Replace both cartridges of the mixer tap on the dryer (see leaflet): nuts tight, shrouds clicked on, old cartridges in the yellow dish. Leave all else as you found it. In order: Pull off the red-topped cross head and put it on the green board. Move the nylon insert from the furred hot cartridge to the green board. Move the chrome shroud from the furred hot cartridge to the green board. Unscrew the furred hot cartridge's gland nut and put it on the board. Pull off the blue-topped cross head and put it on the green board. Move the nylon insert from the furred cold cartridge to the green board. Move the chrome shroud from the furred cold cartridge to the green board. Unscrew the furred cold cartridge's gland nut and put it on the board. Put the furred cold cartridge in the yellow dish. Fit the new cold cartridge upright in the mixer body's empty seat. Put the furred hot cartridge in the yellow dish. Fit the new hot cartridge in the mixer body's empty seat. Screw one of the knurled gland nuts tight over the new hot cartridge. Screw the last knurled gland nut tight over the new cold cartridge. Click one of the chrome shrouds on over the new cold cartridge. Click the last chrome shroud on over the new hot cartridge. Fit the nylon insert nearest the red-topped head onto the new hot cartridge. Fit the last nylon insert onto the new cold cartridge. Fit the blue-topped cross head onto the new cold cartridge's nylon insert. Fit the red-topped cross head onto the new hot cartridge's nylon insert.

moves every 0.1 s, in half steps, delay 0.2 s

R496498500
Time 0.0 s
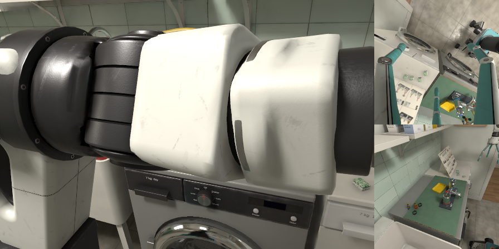C529 R598579343500600500406500533175t500404700i583548700m417548700e570513259

R496498500
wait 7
R494498500
R480502505t500506500i495497500m505497500
R459508512t500512500i490494500m510494500
R437514520t500512500i490494500m510494500
R422520525t500511500i491495500m509495500
R414522529t500511500i490495500m510495500
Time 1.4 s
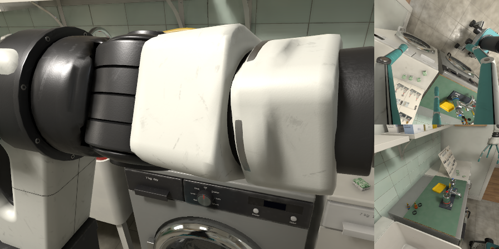C529 R595580344500600500406500533161t500413700i575543700m425543700e570513259

R412522529t500511500i490495500m510495500
R422520525t500511500i491495500m509495500
R437516520t500511500i491494500m509494500
R459508514t500511500i491494500m509494500
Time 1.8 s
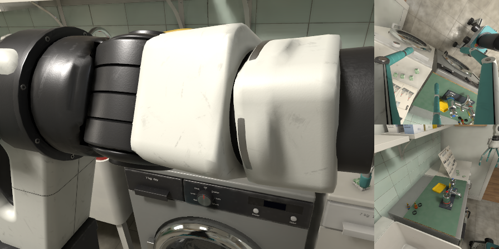C529 R580584349500600500406501534134t500427700i563537700m437537700e572514261

Rt500511500i490494500m509494500
Rt500511500i490494500m510494500
Rt500511500i490494500m510495500
Rt500511500i490494500m510495500
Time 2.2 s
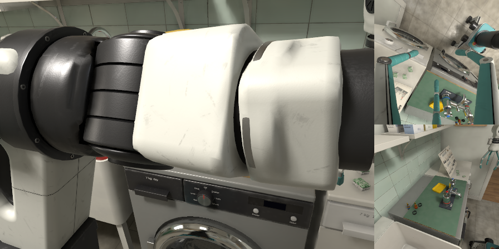C529 R574586351500600500406500534106t500442700i552530700m448530700e572515263

Rt500512497i490494500m510494500
Rt500512487i490494490m510494492
R496496498t500512477i489494480m510494482
R494494498t500511472i490494470m510494471
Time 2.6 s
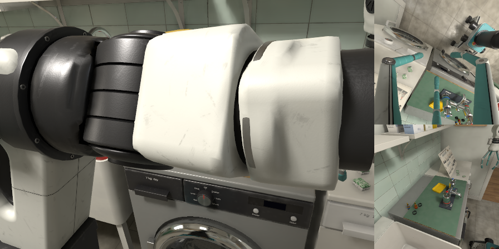C529 R574586351500600500406500533077t500457698i539522700m460523700e572515263

Rt500505494i496498497m505497496
Rt500511496i487493495m514492494
R496498500t500501495i498499492m502499491
Rt500505495i493496493m507496493
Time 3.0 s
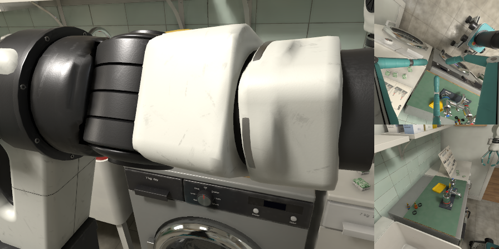C529 R573586351500600500406500533052t500469676i528516680m472516681e572515263

Rt500510494i488493493m512493494
Rt500499498i503502497m496503500
Rt500494497i507504495m493504494 B501501504
Rt500490500 B503505513
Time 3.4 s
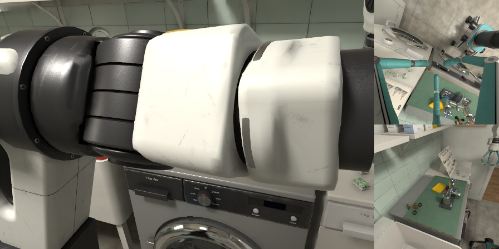C529 R573586351500600500406500534023t500480669i515508671m485508672e572515263

Rm496502497 B507510526
B510515540
B513519551
B515523560
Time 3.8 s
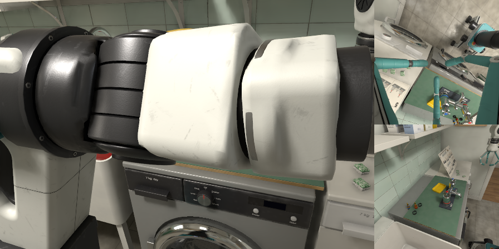C529 R570586361500600500404500528046t500471668i525515667m475515667e573515277

B516526568
B517527573
B518528576
B518528576
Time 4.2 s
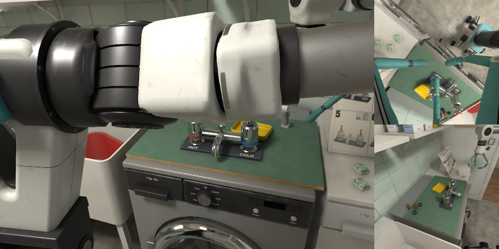C529 R551586395500600500400500510046t500471668i525515667m475515667e571515314

B517527573
B516525567
B515522560
B513519551
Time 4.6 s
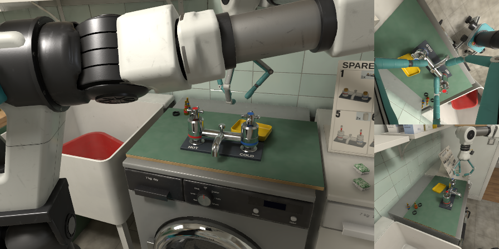C529 R521586429500600500401500487046t500471668i525515667m475515667e559515353

B510514539
B506509526
B503504513
hold
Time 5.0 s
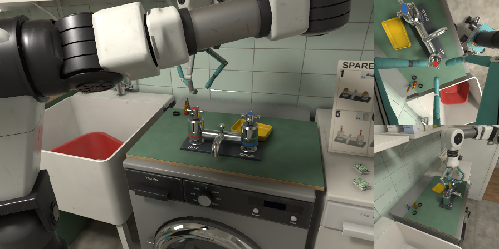C529 R499586446500600499404500474046t500471668i525515667m475515667e549515374

hold
hold
hold
hold
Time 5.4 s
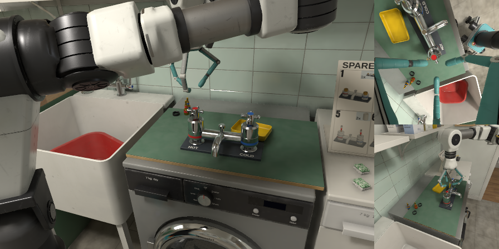C529 R498586448500600500404500472046t500471668i525515667m475515667e549514375

R504510500500496500500
R512528505500490500500
R519552509500480500500
R517566509502472500500
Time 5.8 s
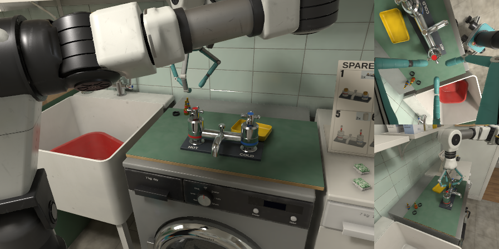C529 R498587448500600500404500471046t500471668i525515667m475515667e549514375

R514566507502474500500
R506554502502482498500
R502532498500490498500
R498514498
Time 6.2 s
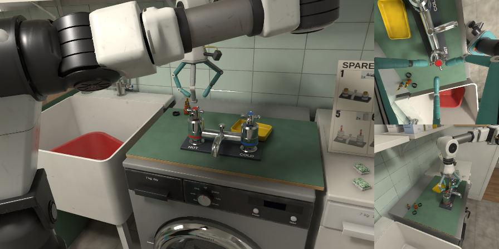C529 R502598450500600500410500457046t500471668i525515667m475515667e548515375

hold
hold
hold
R498510498502504500500
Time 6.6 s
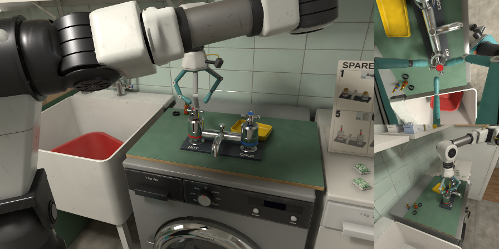C529 R502602450500600500411500455046t500471668i525515667m475515667e548515376

R500524500502506500500
R500536498
R498540498
R494536496
R492528496
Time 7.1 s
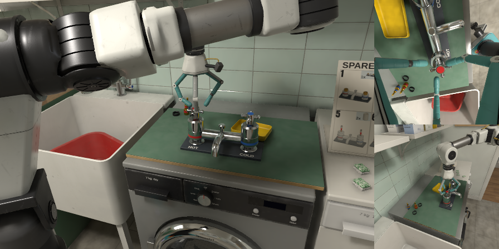C529 R502606450500600500410500457046t500471668i525515667m475515667e548515377

R492516496
hold
hold
hold
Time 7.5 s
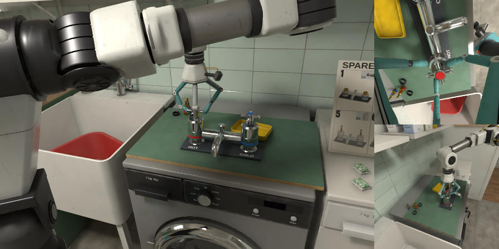C529 R501612450500600500410500457046t500471668i525515667m475515667e548516378

R492496494t500503500i498499500m502499500
R488496493t500505500i496498500m504498500
Rt500505500
R492498496t500505500i496498500m504498500
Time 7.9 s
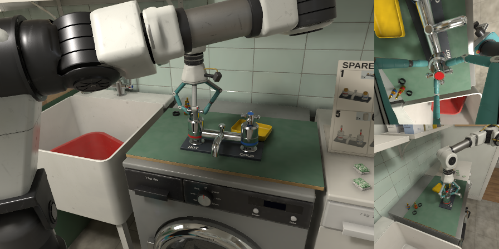C529 R500611450500600500410500457042t500473668i524514667m476514667e548516378

R496498496t500505500i496498500m504498500
Rt500505500i496497500m504497500
Rt500505500i496497500m504497500
Rt500505500i496497500m504497500
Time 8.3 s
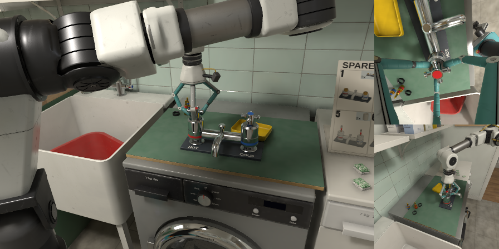C529 R500612449500600500410500457030t500480668i519511667m481511667e548516378

Rt500505500i496498500m504498500
Rt500502500i496498500m504498500
Rt500501499i499499499m501500499
Rt500503498i496498498m504498498
R498494498t500506496i493496496m506496496
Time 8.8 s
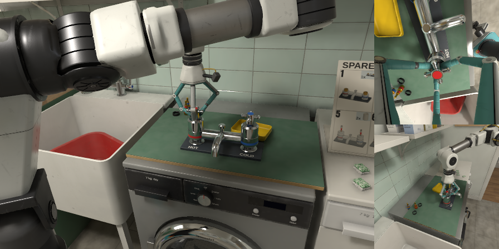C529 R500611449500600500410500457021t500484668i515509668m485509668e548516378

R498480498t500507496i492495496m507496496
R498464498m507496496
R496454502t500505498i494496497m506497497
R489454509t500503499i496497498m505497498
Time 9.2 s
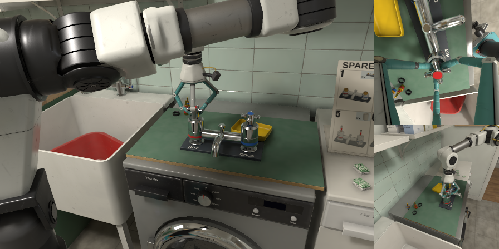C529 R500609449500600500410500457020t500485667i515509667m486508667e548515377

R476464529t500504498i495496497
R463480548t500505497i494496496m506496497
R450500571500498500500t500506497i493496496m507496496
R439516584
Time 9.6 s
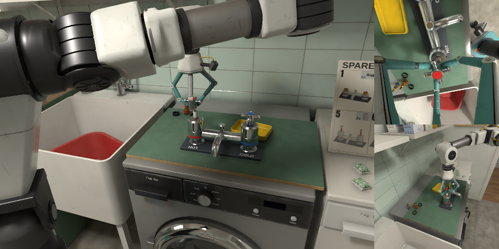C529 R497603454500600501410500457020t500485667i515508667m486508667e548518382

R432532592500498500500
R432544592500498500500
R437556586500496500500e452574593
R441566581e451564581
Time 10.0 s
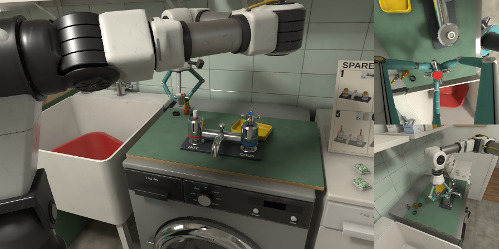C529 R486608470500600500410499456020t500485667i515509667m486508667e542533401

R448580571e452556569
R454590561502498498500
R467594544
R476592527
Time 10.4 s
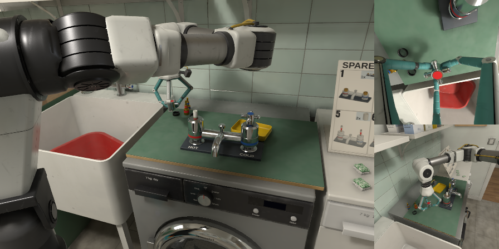C529 R476622484500600499411499454020t500485667i515509667m486508667e532545415

R489574511504498500500
R496554504
R498528500
R498510498
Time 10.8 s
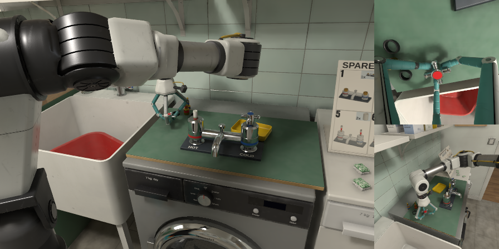C529 R473637488500600500412500453020t500485667i515509667m486508667e528551419

hold
hold
Rt500503499i496498498m504498498
R498496498t500499500i499500500m501500500
R500496498i501500500m499500500
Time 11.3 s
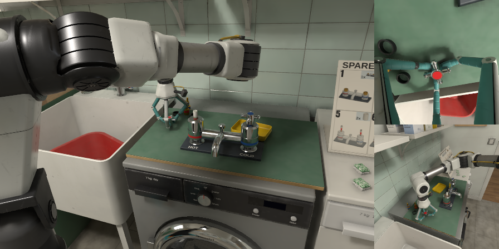C529 R473638488500600500412500453022t500484667i515509667m485509667e528551418

Rt500498500i502501500m499501500
R504496500t500498500i502501500m498501500
R506496500t500497500i502501500m498501500
R510496503t500491500i507504500m493504500
R510494503t500489500i509505500m491505500
R508478502i507504500
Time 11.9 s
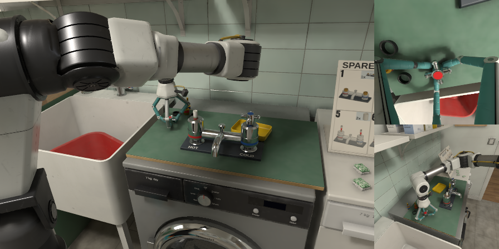C529 R474638488500600500412500453030t500479667i519511667m482510667e529551418

R502458500
R500434494
R503418486
R514406471
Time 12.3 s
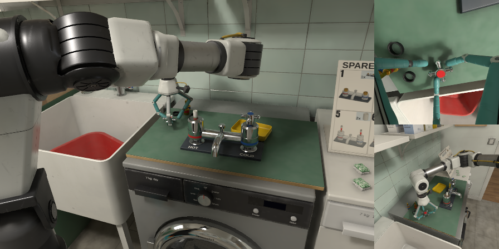C529 R476632489500600501412500453046t500471667i526515667m474515667e530549418

R527404452
R538412432
R547422419
R552434407
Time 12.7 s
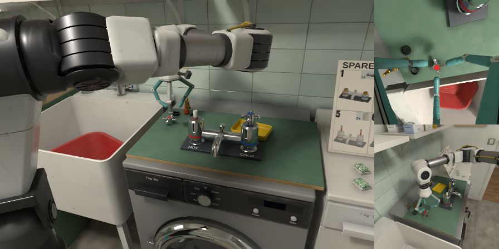C529 R480616482500600501412500453046t500471667i526515667m474515667e536541411

R554444401
R556456399
R558466399
R552478409e524428399
